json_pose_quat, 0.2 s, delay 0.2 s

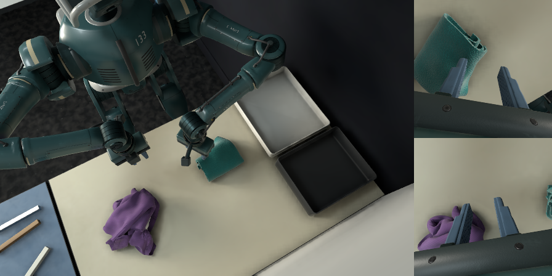R 341 -100 889, 0 10 -99, 1 99 10, 33. L 398 80 846, 1 0 -100, -85 -52 -1, 46. Base. Camera 747 -44 1807, -36 17 -92, 47 88 -2
{"right": {"position": [0.341, -0.100, 0.889], "rotation": [0.002, 0.004, 0.999, 0.052], "gripper": 0.033}, "left": {"position": [0.398, 0.080, 0.846], "rotation": [0.002, -0.872, 0.490, -0.003], "gripper": 0.046}, "base": [0.000, 0.000, 0.000]}

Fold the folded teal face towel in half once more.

{"left": {"position": [0.405, 0.085, 0.848], "rotation": [0.001, -0.802, 0.598, -0.003], "gripper": 0.049}}
